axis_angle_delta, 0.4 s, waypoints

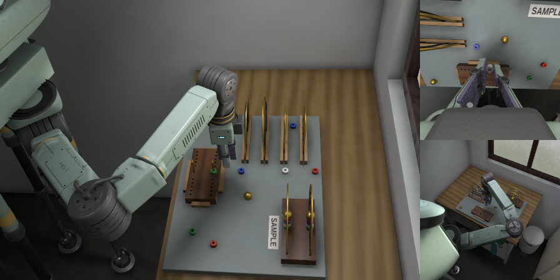R 624 167 125, 1 0 -100, 37 -93 0, 14. Base. Camera 1046 -574 1126, -36 57 -74, 90 43 -10

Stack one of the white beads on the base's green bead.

position: -4.2 0.2 -0.6; rotation: 0.04 0.33 -0.94 2.1; gripper: 0.9
